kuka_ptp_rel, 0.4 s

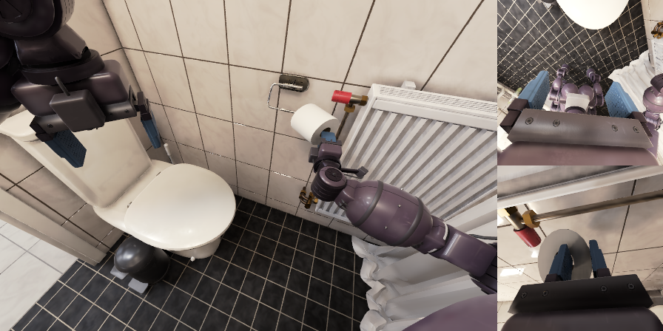R joints 34 48 -8 117 131 70 -4, 695 -430 305, 81 -59 0, 0 0 -100, 31. L joints 112 52 -44 120 90 -115 90, 636 67 505, 0 0 -100, 0 -100 0, 94. Torso joints 38. Camera 360 -31 692, 63 -26 -73, -38 -92 0

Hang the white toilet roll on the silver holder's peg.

R: PTP_REL {A1 1.36, A2 5.68, A3 0.55, A4 -5.72, A5 3.36, A6 -14.97, A7 5.17}
R: GRIP(0.0)
